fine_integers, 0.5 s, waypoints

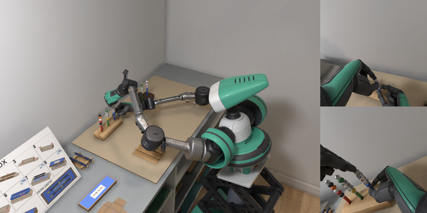R 721 264 77, 17 91 -36, 98 -18 1, 0, tips 15 37 124, 16 56 125, 7 45 63, -10 43 56, -22 42 51. L 718 273 174, 29 -28 -92, -69 -72 0, 0, tips 16 -36 124, 16 -58 125, 7 -44 65, -10 -42 57, -21 -41 52. Base. Camera -314 1120 1092, 51 -63 -58, -78 -63 1
72140,26440,7743,-16339,-13699,-11267,0,1515,3681,12374,1601,5591,12543,679,4487,6299,-986,4270,5612,-2181,4182,5077,71816,27312,17392,27178,-10948,5663,39,1598,-3567,12435,1583,-5766,12538,660,-4446,6459,-969,-4240,5749,-2126,-4136,5240,0,0,0

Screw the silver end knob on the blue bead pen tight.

72198,26480,7708,-16340,-13699,-11256,0,1804,5280,11774,1893,3875,11849,674,4498,6331,-995,4311,5610,-2147,4183,5071,72274,27536,17303,20117,-19667,4313,0,1616,-4670,12053,1781,-4673,12150,658,-4541,6319,-1071,-4343,5602,-2158,-4139,5062,12,-1,1
